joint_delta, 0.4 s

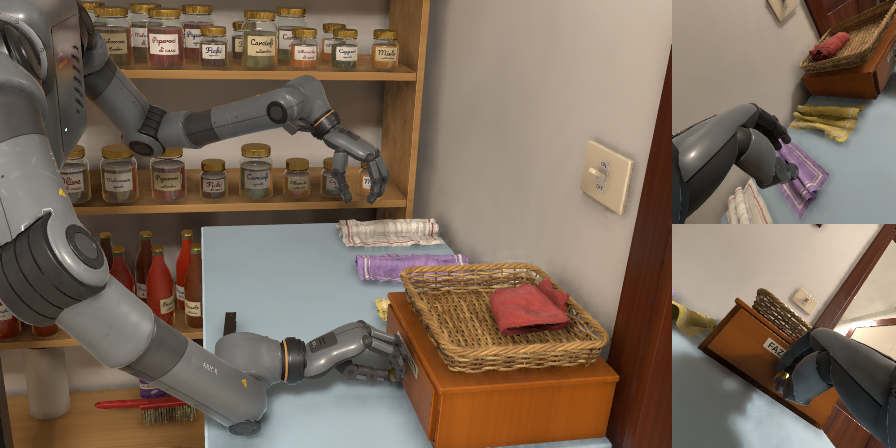R joints 21 57 -71 80 -78 -53 150, 588 -254 45, 78 2 -63, 63 3 78, 9, tips 18 39 121, 25 63 124, 6 66 124, -14 59 121. L joints 22 34 -24 108 34 -65 13, 621 150 182, 12 -7 -99, -89 44 -14, 32, tips 17 -22 123, 26 -71 125, 6 -71 124, -15 -71 121. Torso joints 690. Base. Camera 341 -1145 630, 17 92 -36, 99 -16 4

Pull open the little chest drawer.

R476519499534498484490491t502516494i499488495m500491496r500500500 L499500500502499499501499t500500500i500500500m500499500r500499500 B500500500
